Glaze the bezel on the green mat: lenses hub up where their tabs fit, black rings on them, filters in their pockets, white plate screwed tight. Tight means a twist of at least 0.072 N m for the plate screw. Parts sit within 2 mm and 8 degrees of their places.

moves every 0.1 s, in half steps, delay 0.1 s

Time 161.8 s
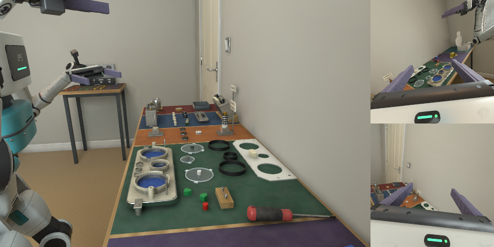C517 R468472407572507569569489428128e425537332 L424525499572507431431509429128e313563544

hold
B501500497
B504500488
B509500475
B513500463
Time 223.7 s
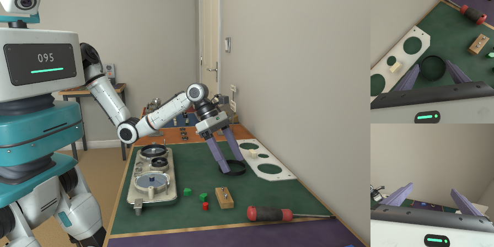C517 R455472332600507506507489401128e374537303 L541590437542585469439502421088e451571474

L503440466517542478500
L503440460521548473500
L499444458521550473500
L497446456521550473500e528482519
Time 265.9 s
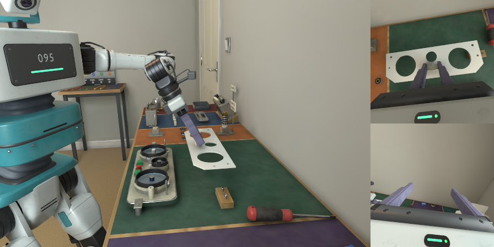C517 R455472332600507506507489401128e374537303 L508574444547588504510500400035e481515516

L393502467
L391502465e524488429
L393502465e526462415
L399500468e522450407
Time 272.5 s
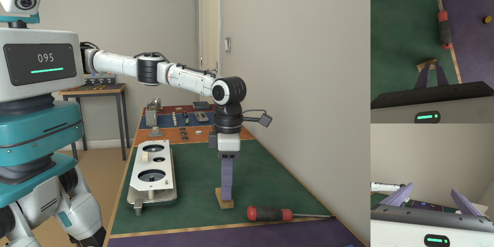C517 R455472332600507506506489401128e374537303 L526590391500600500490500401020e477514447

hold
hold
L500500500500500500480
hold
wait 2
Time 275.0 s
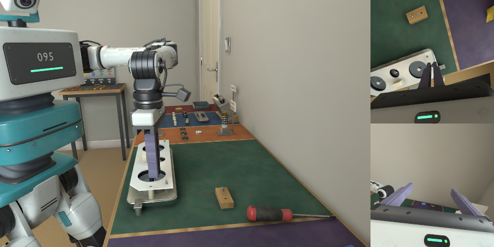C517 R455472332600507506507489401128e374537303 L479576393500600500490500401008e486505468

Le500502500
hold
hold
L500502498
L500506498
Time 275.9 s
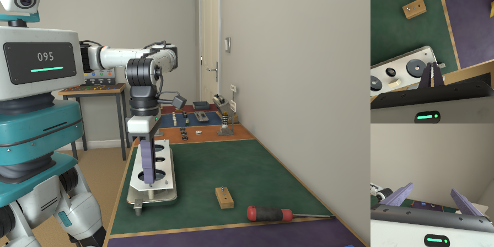C517 R455472332600507506507489401128e374537303 L479579393500600500490500401008e486506467

L500510500
L500512500
L500500500
hold
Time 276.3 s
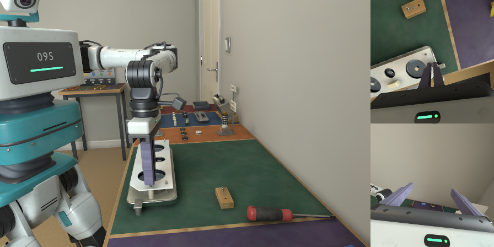C517 R455472332600507506506489401128e374537303 L479579393500600499490499401008e486507468

hold
hold
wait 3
L502498502
L502498502502500500500
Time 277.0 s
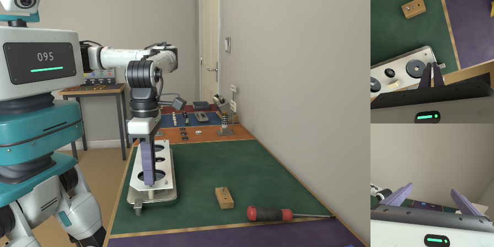C517 R455472332600507506506489401128e374537303 L479579393500600499490499401008e486507468

L502502500
L500508500
L500510500
L500510500
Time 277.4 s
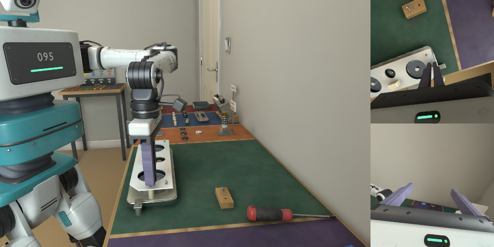C517 R455472332600507506506489401128e374537303 L479581393500600500490500401008e486507467

L500510500
L500508500
hold
hold
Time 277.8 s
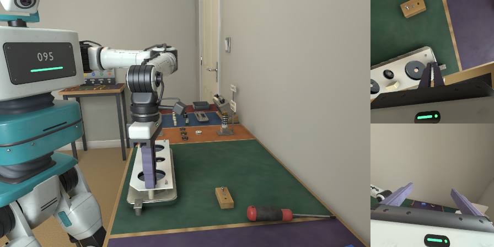C517 R455472332600507506506489401128e374537303 L479582393500600500490500401008e486508467

L500502502500534500500
L500502502500570498500
L500502502500590500500
L500502502500602500500e500496498
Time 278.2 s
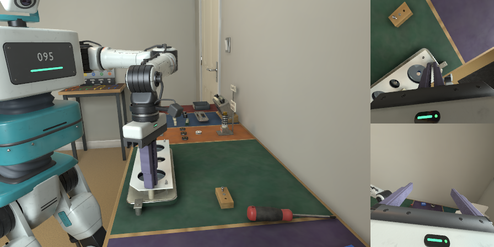C517 R455472332600507506506489401128e374537303 L479582392500600500448500415008e486509467

L502502502502608500500
L502502502502608500500
L502502502500596500500
L502502504500576500500e502494504
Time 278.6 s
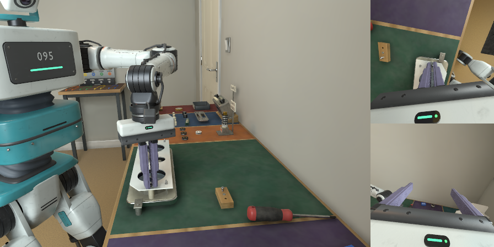C517 R455472332600507506506489401128e374537303 L479582392500600500403500476008e486508467

L502502504500544498500
hold
L502502504502502500500
hold
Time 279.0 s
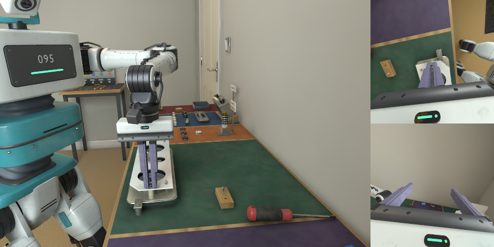C517 R455472332600507506506489401128e374536302 L479582392500600499400500496008e486507467

hold
L502502504502498500510
L502500504502492500506
L502500504502474500500
L502500504502452500500
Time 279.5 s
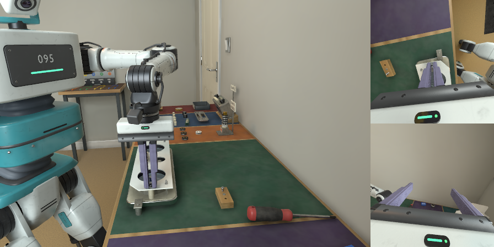C517 R455472332600507506506489401128e374537302 L479582392500600500400500491008e486508467

L502500500500424500500
L500500498500402498500e500496500
L500500500500392498500
L500498500500390500500
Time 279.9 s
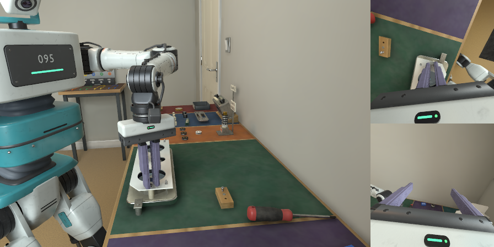C517 R455472332600507506507489401128e374537302 L479582393500600500424500435014e486508467

L500500500500390500500e500498500
L500500500500392500500
L500500498500392500500
L500500500500390500500e500500500
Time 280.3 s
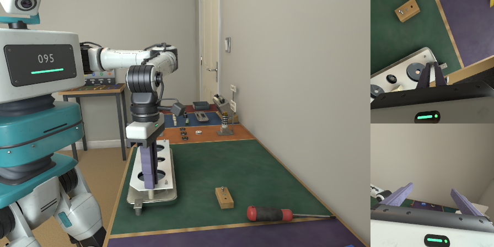C517 R455472332600507506506489401128e374537302 L479582393500600500498500400014e486508467

L500500500500390500500
L500500500500390500500
L500500500500390500500e500500498
L500500500500392500500
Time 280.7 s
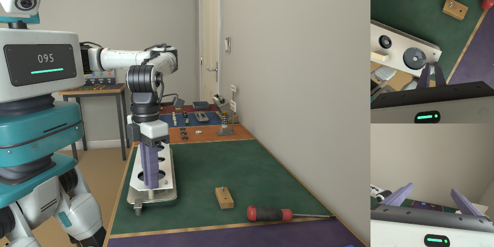C517 R455472332600507506506489401128e374537302 L479582393500600500573500432014e486508467

L500500500500392500500e500496498
L500500500500390500500
L500500500500390500500
L498500500500390500500
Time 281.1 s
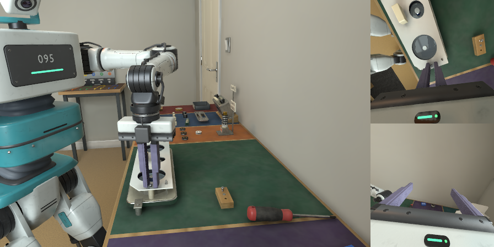C517 R455472332600507506506489401128e374537302 L479582393500600500600500508014e486508467

L500500500500390500500e500496498
L500500500500392500500
L500500500500392500500
L500500500500390500500e500502500
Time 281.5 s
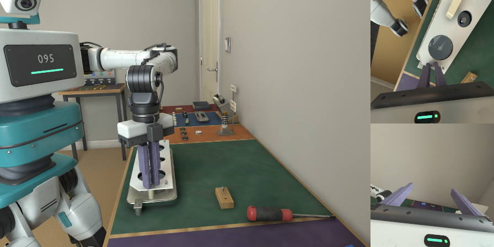C517 R455472332600507506506489401128e374537302 L479582393500600500561500579014e486508467

L500500500500390500500
L500500500500392500500e500498500
L500500500498392500500
L500500500498390500500
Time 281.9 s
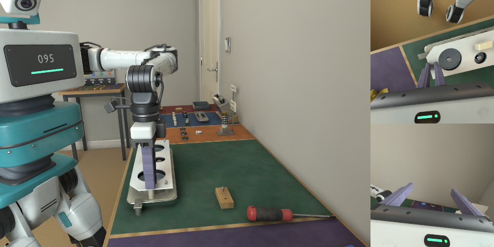C517 R455472332600507506507489401128e374537302 L479582393500600500482500598014e486508467

L500500500500390500500e500498498
L500500500500394500500
L500500500500412500500
L500500500500434500500
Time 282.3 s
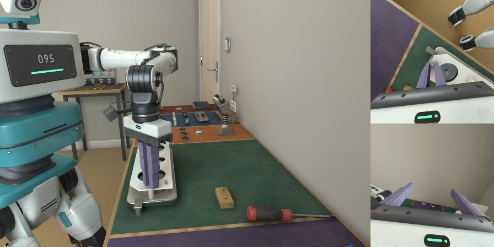C517 R455472332600507506506489401128e374537302 L479582393500600500417500555014e486508467

L500500500500464500500
hold
hold
L500500500500502500486
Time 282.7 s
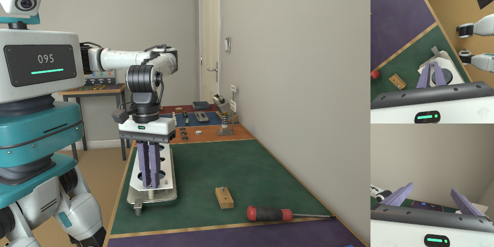C517 R455472332600507506506489401128e374537302 L479582393500600500406500535014e486509467

L500500500500508500500
L500500500500526500500
L500500500500548500500e500494498
L502500500500574500500
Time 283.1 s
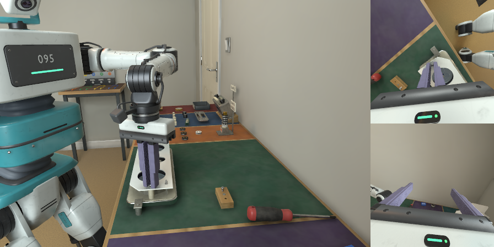C517 R455472332600507506506489401128e374537302 L479582393500600500412500548008e486508467

L502500500500598500500
L502500500500608500500e500498500
L502500500500608500500
L502500500500608500500
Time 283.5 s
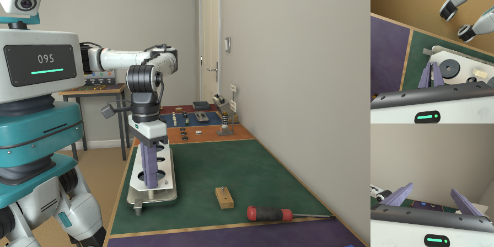C517 R455472332600507506507489401128e374537302 L479582393500600500467500594008e486508467

L502500500500610500500e500496498
L500500502500610500500
L500500502500610498500
L502500502500610500500
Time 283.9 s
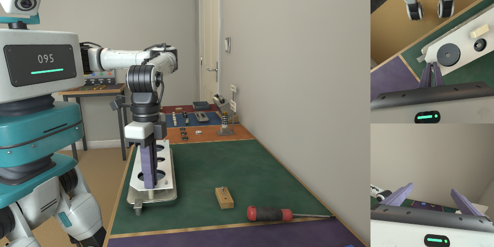C517 R455472332600507506506489401128e374537302 L479582393500600500539500592008e486508467

L502500502500608500500e500498498
L502500502500608498500
L502500502500610498500
L502500504502610498500e500494498
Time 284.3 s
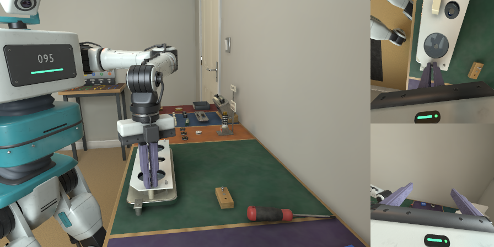C517 R455472332600507506506489401128e374537302 L479582392500600499597500523008e486509468

L502500504502608498500
L504500504502608498500
L504500504502610498500
L504500502500610498500e500496498
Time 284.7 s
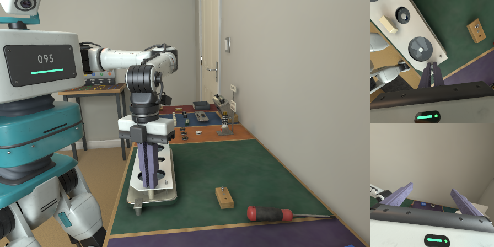C517 R455472332600507506506489401128e374537302 L478582392500600500582500443008e486508467

L504500502500608498500
L504500502500608498500
L504500502500610498500e500498498
L504500502500610498500
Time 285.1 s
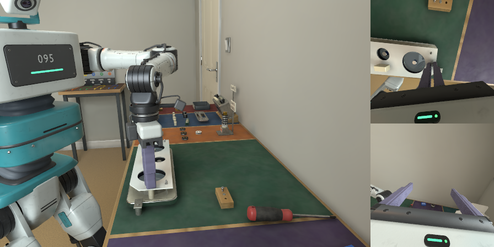C517 R455472332600507506506489401128e374537302 L478582393500600500513500401008e486508467

L504500502500610498500
L504500502500608498500e500496498
L504500500500608498500
L504500500500610500500
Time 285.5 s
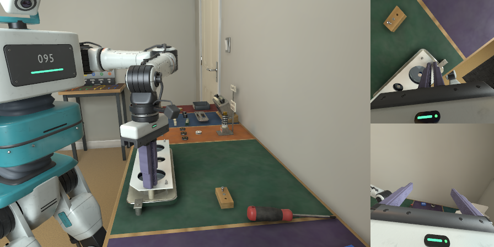C517 R455472332600507506507489401128e374537302 L478582393500600500435500424008e486508467

L504500500500606500500e500498498
L504500500500588498500
L504500500500566498500
L504500500500536500500
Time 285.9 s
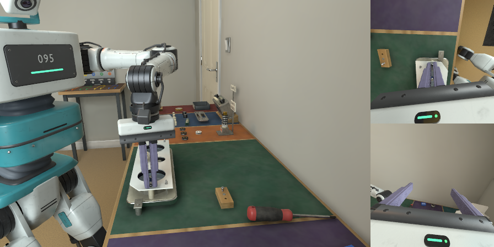C517 R455472332600507506506489401128e374537302 L479582393500600500401500486008e486508467

L504500500500512500500
hold
hold
L500500500500500500500
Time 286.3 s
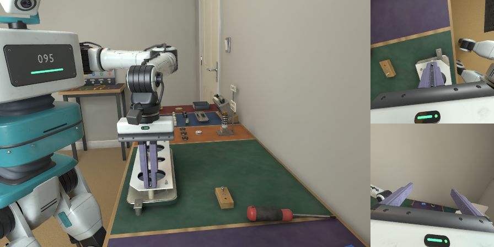C517 R455472332600507506506489401128e374537302 L479582393499600500400499497008e486508467

hold
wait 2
L502500500500496500510
L502500500500490498506
L504500500500474498500
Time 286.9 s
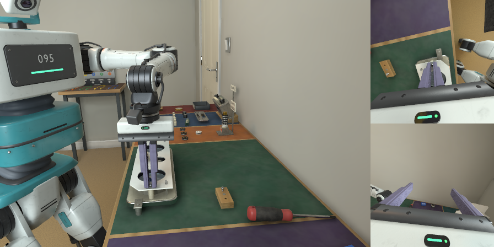C517 R455472332600507506506489401128e374537302 L479582393500600500400500495009e486508467

L502500500500452500500
L500500500500424500500
L498500500500402500500e500498500
L498500500500394500500
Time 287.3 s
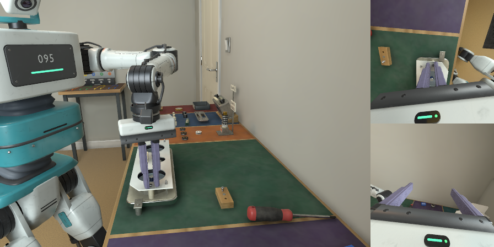C517 R455472332600507506507489401128e374537302 L479582393500600500413500452014e486508467

L500500500500392500500
L500500500500390500500e500500498
L500500500500390500500
L500500500500390500500
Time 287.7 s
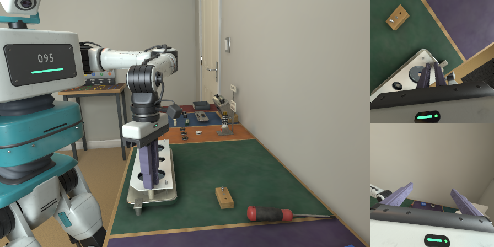C517 R455472332600507506506489401128e374537302 L479582393500600500467500406014e486509467

L500500500500390500500e500496498
L500500500500392500500
L500500500500392500500
L500500500500390500500
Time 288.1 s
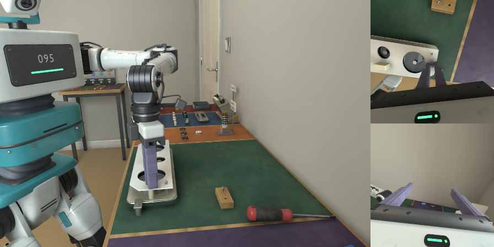C517 R455472332600507506506489401128e374537302 L479582393500600500556500417014e486509468

L500500500500390500500
L500500500500390500500e500496498
L500500500500390500500
L500500500500392500500
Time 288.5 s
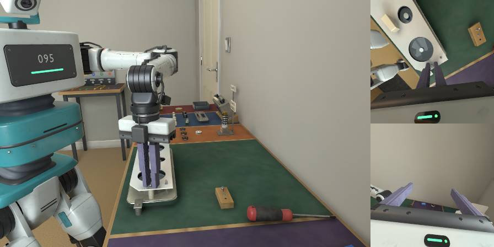C517 R455472332600507506507489401128e374537302 L479582393500600500597500477014e486509468

L498500500500392500500
L500500500500390500500e500498500
L500500500500390500500
L500500500500390500500
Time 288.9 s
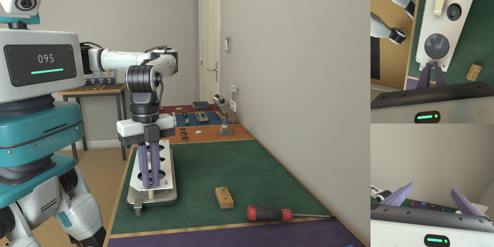C517 R455472332600507506507489401128e374537302 L479582393501600500576500565014e486509467

L500500500500392500500e500502502
L500500498500392500500
L500500498498390500500
L500500500498390500500e500500500
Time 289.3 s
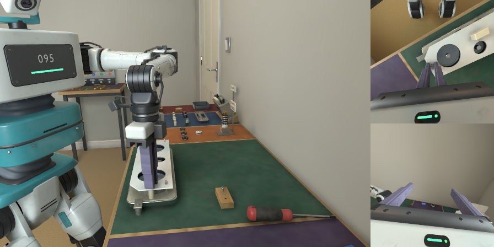C517 R455472332600507506506489401128e374537302 L479582393500600500503500600014e486510467

L500500502500390500500
L500500500500392500500
L500500500500394500500e500502500
L500500500500410500500
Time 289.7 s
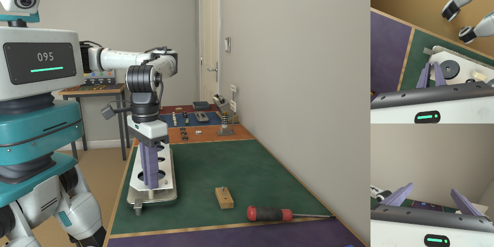C517 R455472332600507506507489401128e374537303 L479582393500600500428500570014e485510467

L500500500498432500500
L500500500498462500500
L500500500500488500500
hold
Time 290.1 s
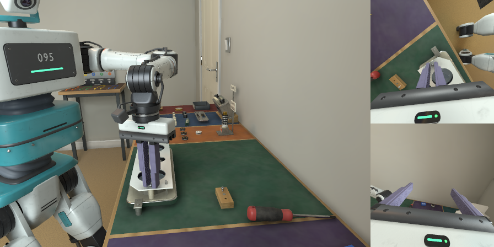C517 R455472332600507506507489401128e374537303 L479582393500600500406500534014e486511468

hold
L500500500500502500486
L500500500500508500500
L500500500500526500500
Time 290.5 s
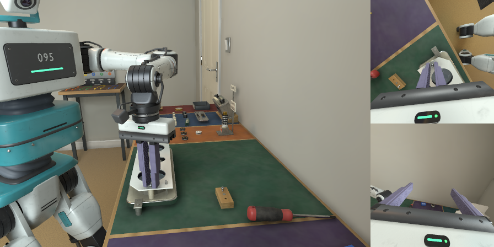C517 R455472332600507506506489401128e374537303 L479582393500600500406500535014e486511467

L500500500500548500500e500494498
L502500500500574500500
L502500500500598500500
L502500500500608500500e500496498
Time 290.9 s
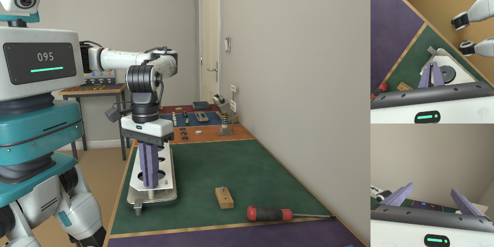C517 R455472332600507506506489401128e374537303 L479582393500600500431500572008e485511467

L502500500500608500500
L502500500500608500500
L502500500500610500500
L502500502500610500500e502492502
